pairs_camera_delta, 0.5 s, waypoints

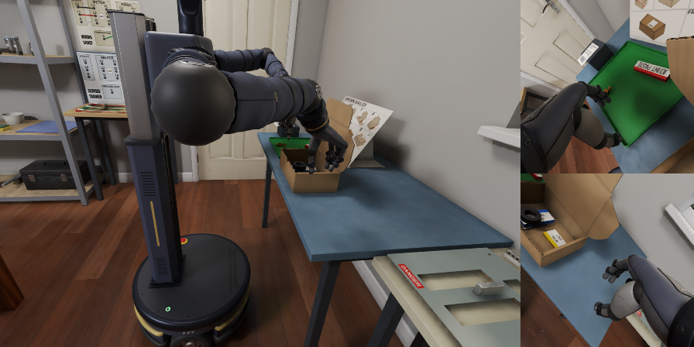R 169 -17 667, -6 89 44, 88 -15 44, 46, tips 15 16 124, 23 78 125, 7 78 125, -10 40 66, -21 39 60. L 137 -187 1144, -5 90 44, -10 44 -90, 60, tips 15 -9 124, 24 -84 125, 6 -84 125, -10 -41 66, -21 -39 60. Base. Camera 1182, 6 -90 -44

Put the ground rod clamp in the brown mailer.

R: position x=+0 y=+0 z=+0 rotation rx=-0.1 ry=+0.0 rz=+0.0 grip=+1 thumb thumb_x=+0 thumb_y=+0 thumb_z=+0 index index_x=+0 index_y=+0 index_z=+0 middle middle_x=+0 middle_y=+0 middle_z=+0 ring ring_x=+0 ring_y=+0 ring_z=+0 little little_x=+0 little_y=+0 little_z=+0 | L: position x=-17 y=-67 z=+133 rotation rx=+0.8 ry=-12.1 rz=-5.7 grip=+1 thumb thumb_x=+0 thumb_y=+0 thumb_z=+0 index index_x=+0 index_y=+0 index_z=+0 middle middle_x=+0 middle_y=+0 middle_z=+0 ring ring_x=+0 ring_y=+0 ring_z=-1 little little_x=+0 little_y=+0 little_z=+0 | base forward=+0 left=+0 turn_left=+0.0
